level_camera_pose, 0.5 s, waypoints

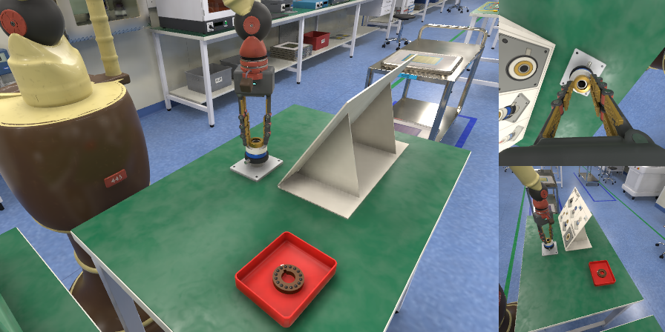R 6 389 737, 1 100 0, -98 1 19, 38. Camera 486, -2 55 84, 100 3 0
R502597434501600500402501519038

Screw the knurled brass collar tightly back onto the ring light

R501597434499600500474500597027
